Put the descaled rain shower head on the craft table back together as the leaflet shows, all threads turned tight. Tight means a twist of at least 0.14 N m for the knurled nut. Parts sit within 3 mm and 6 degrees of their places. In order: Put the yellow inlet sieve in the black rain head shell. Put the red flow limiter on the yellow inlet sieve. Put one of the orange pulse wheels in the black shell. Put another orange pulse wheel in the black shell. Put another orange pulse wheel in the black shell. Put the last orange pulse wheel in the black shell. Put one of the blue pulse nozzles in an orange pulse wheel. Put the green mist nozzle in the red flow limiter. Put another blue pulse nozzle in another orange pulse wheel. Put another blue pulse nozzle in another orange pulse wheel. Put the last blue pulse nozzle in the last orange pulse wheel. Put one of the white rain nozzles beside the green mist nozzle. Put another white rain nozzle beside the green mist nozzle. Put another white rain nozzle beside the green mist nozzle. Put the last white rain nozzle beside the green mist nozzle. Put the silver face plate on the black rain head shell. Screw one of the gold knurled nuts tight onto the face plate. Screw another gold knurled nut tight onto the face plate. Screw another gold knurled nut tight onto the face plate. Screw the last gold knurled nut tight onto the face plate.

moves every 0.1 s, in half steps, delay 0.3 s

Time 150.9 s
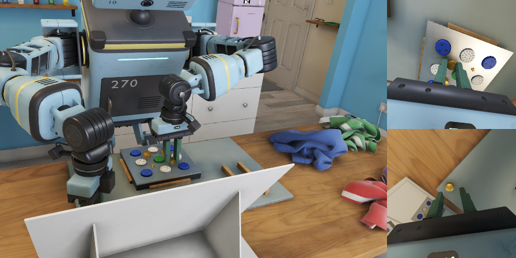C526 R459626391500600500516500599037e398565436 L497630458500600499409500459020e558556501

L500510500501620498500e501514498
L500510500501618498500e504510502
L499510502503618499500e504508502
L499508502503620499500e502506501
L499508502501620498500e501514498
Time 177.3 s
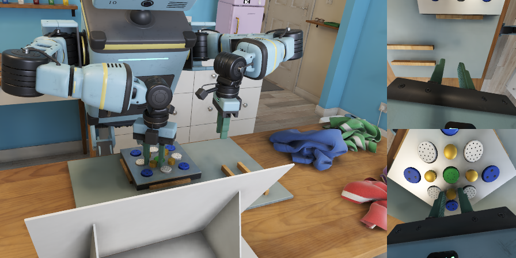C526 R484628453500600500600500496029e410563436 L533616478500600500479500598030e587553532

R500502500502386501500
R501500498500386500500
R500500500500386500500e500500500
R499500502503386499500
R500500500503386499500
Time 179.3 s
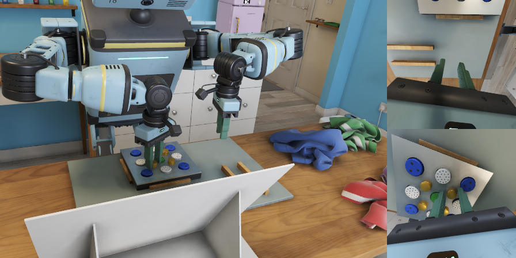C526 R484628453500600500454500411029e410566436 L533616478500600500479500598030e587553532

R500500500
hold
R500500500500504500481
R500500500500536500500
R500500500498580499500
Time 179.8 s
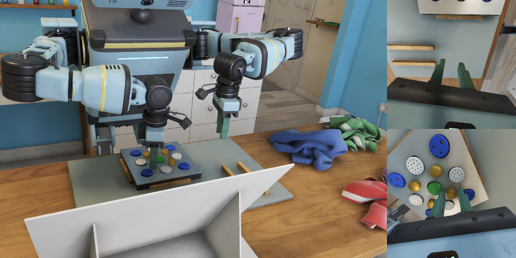C526 R484628453500600500510500400029e410566436 L533616478500600500479500598030e587553532

R500498500498606499500e500496500
R500498500498612499500
R500498500498614499500
R500498500498614499500e500496500
R500500500500614500500
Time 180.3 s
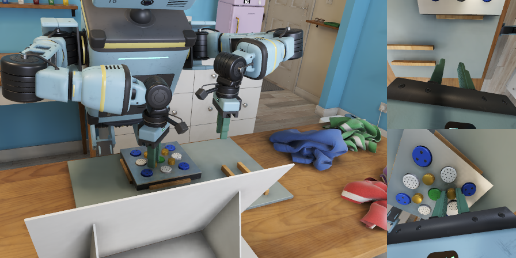C526 R484628453500600500461500408020e410566436 L533616478500600500479500598030e587553532

R500500500498614499500
R500500500498616499500e502494501
R499500502498616499500
R499500502498614499500
R499500502500612500500
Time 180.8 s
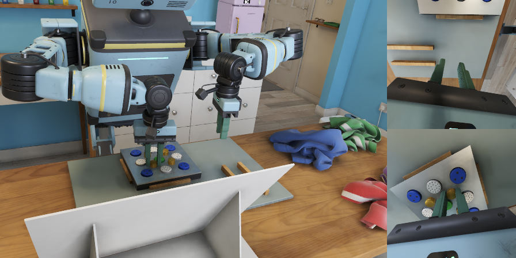C526 R484628453500600500401500489020e410565436 L533616478500600500479500598030e587553532

R499500502500614500500e502492501
R499500502498614499500
R500500500498614499500
R500500500498614499500
R500500500498614499500
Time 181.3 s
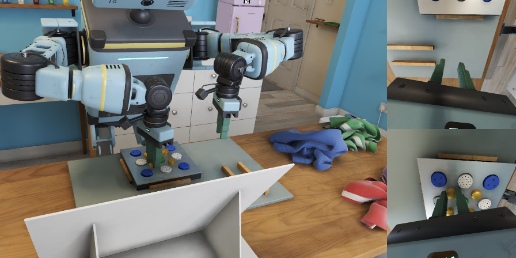C526 R484629453500600500444500583020e410564436 L533616478500600500479500598030e587553532

R502500501497612501500e500492500
R502500501497612501500
R502500501498616499500
R500500500498616499500
R500500500498614499500e502494501
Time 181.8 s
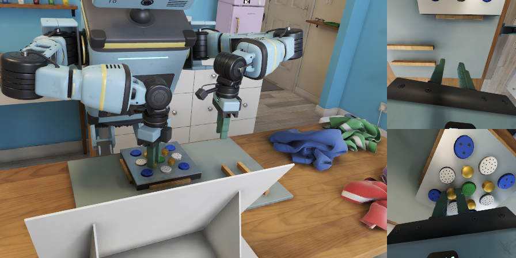C526 R484629453500600500544500590020e410564436 L533616478500600500479500598030e587553532

R500500500497612501500
R502500501497612501500
R500500500500614500500
R500500500500614500500e502492501
R500500500498614499500
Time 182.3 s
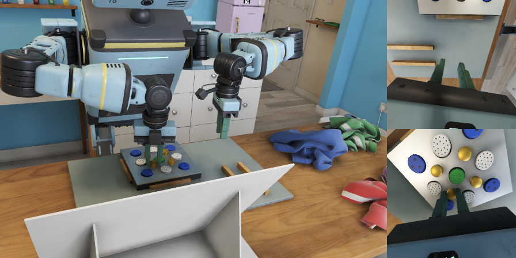C526 R484629453500600500600500504020e410563436 L533616478500600500479500598030e587553532

R500500500498572499510
R500500500500482500509
R500500500502412501500
R500500500502390501500
R500500500500388500500e500500500
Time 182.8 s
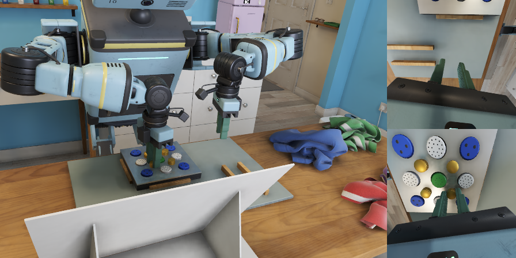C526 R484629453500600500561500421024e410562437 L533616478500600500479500598030e587553532

R500500500500386500500
R502498501502386501500
R502500501502386501500
R500500500503386499500e500502500
R498500499503386499500
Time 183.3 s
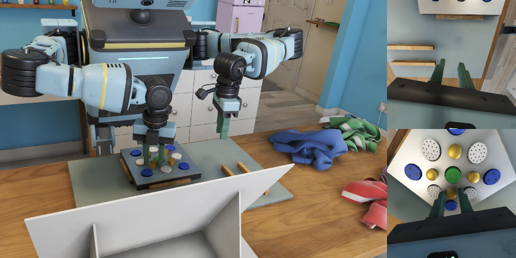C526 R484629453500600500600500503029e410563437 L533616478500600500479500598030e587553532

R498500499500388500500
R500500500500386500500
R500500500502386501500e500498500
R500500500502386501500
R500500500502386501500
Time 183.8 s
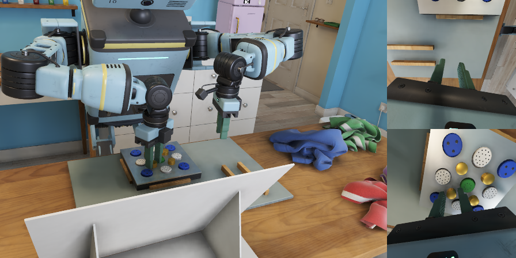C526 R484629453500600500554500584029e410564436 L533616478500600500479500598030e587553532

R500500500502386501500
R500500500503386499500e500502500
R500500500503386499500
R500500500502386501500
R500500500500384500500e502496501
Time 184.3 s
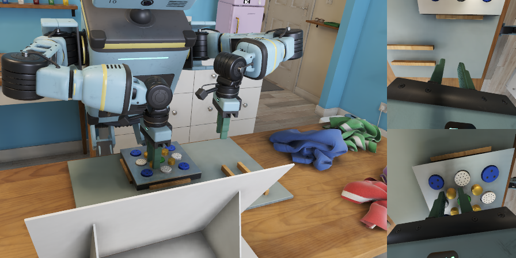C526 R484629453499600500453500588029e410565436 L533616478500600500479500598030e587553532

R500500500500384500500
R500500500502386501500
R500502500502388501500
R501500498502386501500
R500500500502386501500
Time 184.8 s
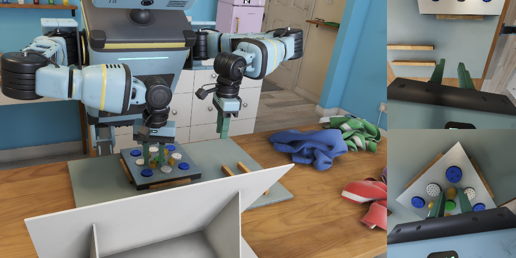C526 R484628453500600499401500490029e410565436 L533616478500600500479500598030e587553532

R500500500502386501500e500496500
R500500500502386501500
R500500500500396500500
R500500500500440500500
R500500500500480500500
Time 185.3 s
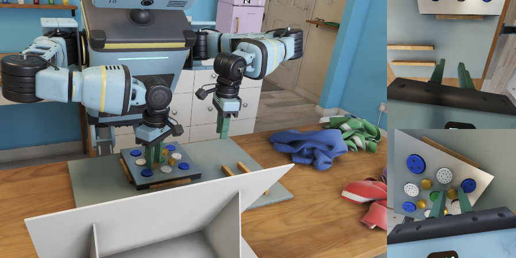C526 R484629453500600500461500408029e410566436 L533616478500600500479500598030e587553532

R500500500
hold
R500500500500512500481
R500500500500552500500
R500498500500592500500e500494500
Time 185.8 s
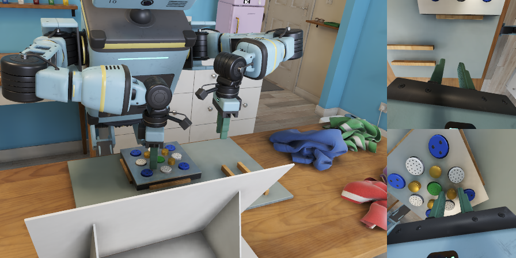C526 R484629453500600500509500400029e410566436 L533616478500600500479500598030e587553532

R500498500498610499500
R500498500498614499500
R500498500498614499500
R500498500500614500500e502492501
R500498500498614499500
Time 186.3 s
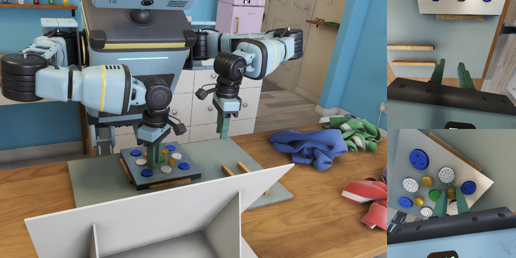C526 R484629453500600500462500407020e410565436 L533616478500600500479500598030e587553532

R500498500498614499500
R500498500498612499500
R500500500498614499500
R500500500498614499500e500496500
R500500500498614499500
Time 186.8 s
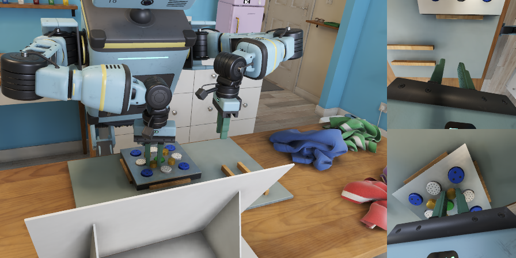C526 R484629453500600500400500499020e410565436 L533616478500600500479500598030e587553532

R500500500498616499500
R500500500498614499500e502494501
R500500500498614499500
R500500500498612499500
R500500500498614499500
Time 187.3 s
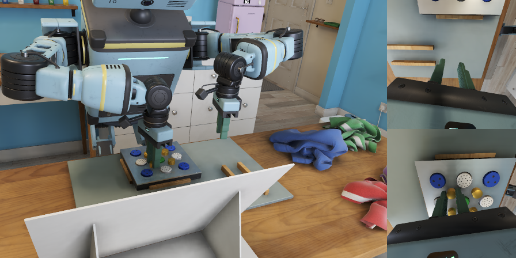C526 R484629453500600500451500587020e410565436 L533616478500600500479500598030e587553532

R500500500498614499500e502490501
R500500500497614501500
R500500500497614501500
R500500500497614501500
R500500500498614499500
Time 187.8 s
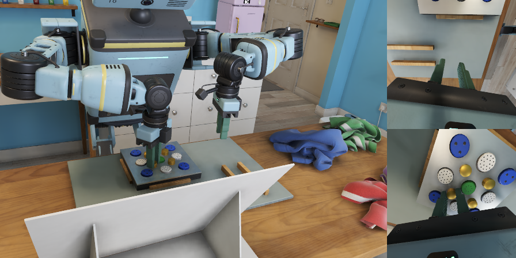C526 R484629453500600500552500585020e410564436 L533616478500600500479500598030e587553532

R500500500498614499500e502494501
R500500500500614500500
R501500498500614500500
R501500498497614501500
R501500498497608501510e502490501
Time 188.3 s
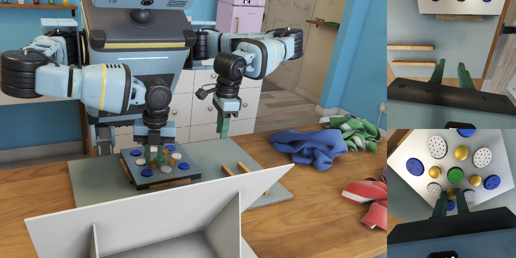C526 R484629453500600500600500506020e410563436 L533616478500600500479500598030e587553532

R501500498500538500509
R500500500502446501500
R499500502502398501500
R499500502500388500500
R499502502500384500500
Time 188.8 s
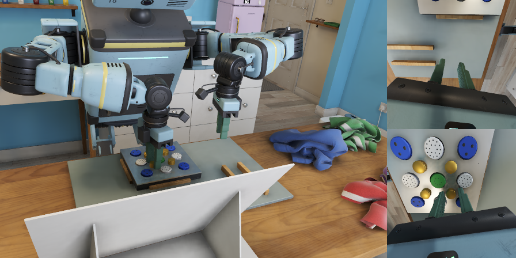C526 R484629453500600500560500420030e410562437 L533616478500600500479500598030e587553532

R500500500502382501500e500498500
R502500501502380501500
R502500501502382501500
R499500502503380499500
R498500499503380499500e500502500
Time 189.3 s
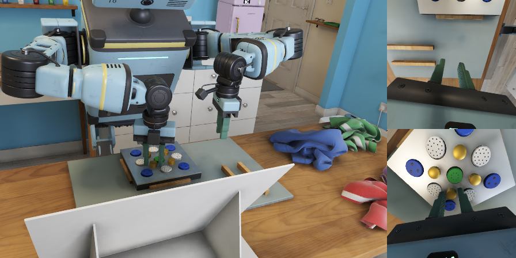C526 R484629453500600500599500514029e410563437 L533616478500600500479500598030e587553532

R498500499502382501500
R500500500500380500500
R500500500500382500500
R500500500502384501500e500498500
R500500500502386501500
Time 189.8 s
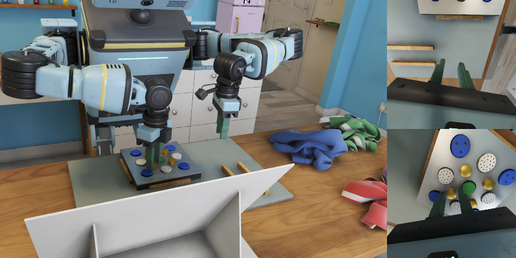C526 R484629453500600500531500595029e410564436 L533616478500600500479500598030e587553532

R500500500502388501500
R500500500502386501500
R501500498503386499500e500502500
R500500500503406499500
R500500500500446500500
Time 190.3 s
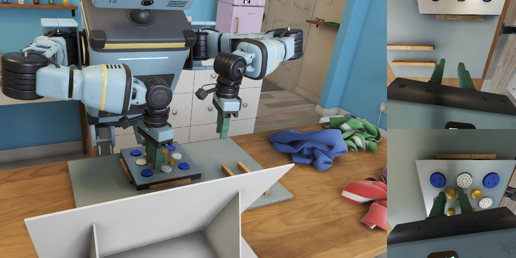C526 R484629453500600499431500572029e410565436 L533616478500600500479500598030e587553532

hold
hold
R500500500500548500481
R500500500500594500500e502494501
R500500500498612499500
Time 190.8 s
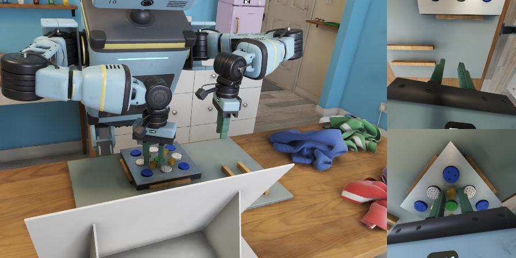C526 R484629453500600500401500514029e410565436 L533616478500600500479500598030e587553532

R500500500498614499500
R500500500498614499500
R500500500500612500500e500498500
R500500500498614499500
R500500500497618501500
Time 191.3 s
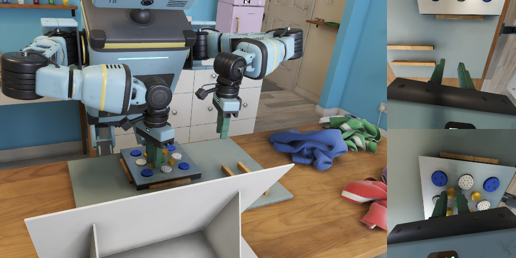C526 R484629453500600500439500579021e410565436 L533616478500600500479500598030e587553532

R500500500497620501500e500494500
R500500500498620499500
R500500500498618499500
R500500500498618499500e502494501
R500500500500618500500
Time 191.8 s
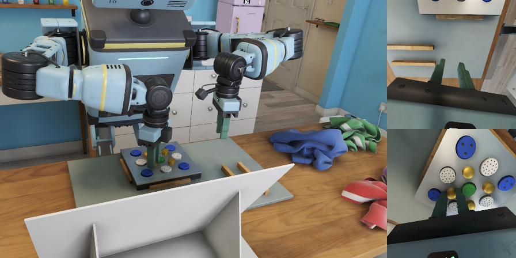C526 R484629453500600500542500591021e410564436 L533616478500600500479500598030e587553532

R500500500500620500500
R500500500497618501500e500496500
R500500500500496500500
hold
hold
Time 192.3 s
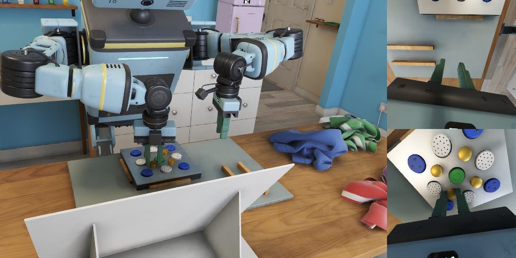C526 R484629453500600501599500514021e410564436 L533616478500600500479500598030e587553532

hold
hold
R500500500500500500510
R500500500500500500509
hold
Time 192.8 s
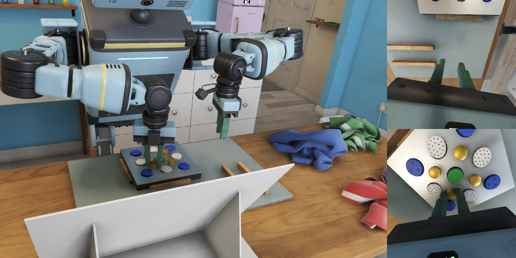C526 R484629453500600501600500505021e410564436 L533616478500600500479500598030e587553532

R500490500
R498472499500500500504
R489444495
R477420492500500500509
R457414488
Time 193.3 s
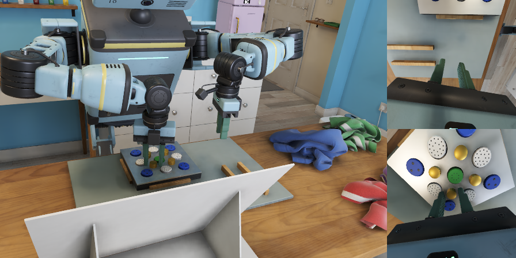C526 R484628453500600501600500505030e410563436 L533616478500600500479500598030e587553532

R438418481500500500508
R419432475
R407450472502500501500e403478512
R401470471
R401488471
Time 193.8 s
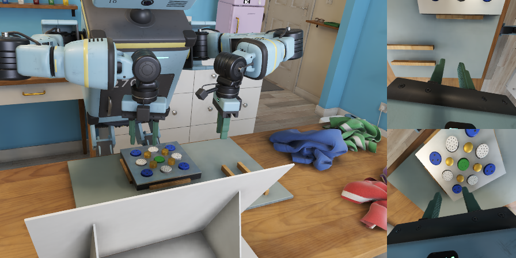C526 R477611451501600500600499505047e399554437 L533616478500600500479500598030e587553532

R423506477
R452516485
R479514493
hold
R500502500
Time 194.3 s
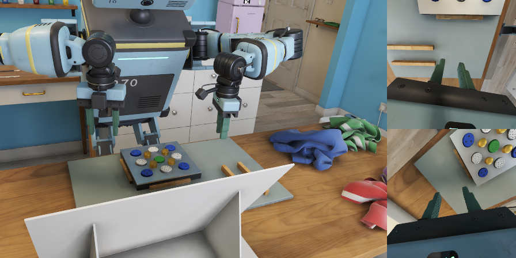C526 R451602443501600500600499505049e374553441 L533616478500600500479500598030e587553532

hold
hold
hold
hold
hold
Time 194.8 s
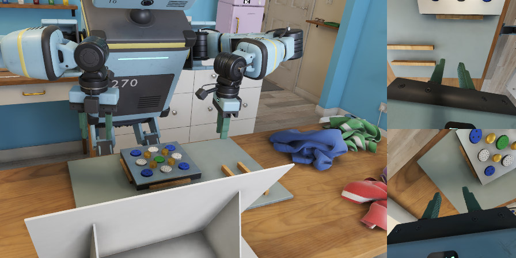C526 R448604442500600500600500505049e371555442 L533616478500600500479500598030e587553532

hold
hold
hold
hold
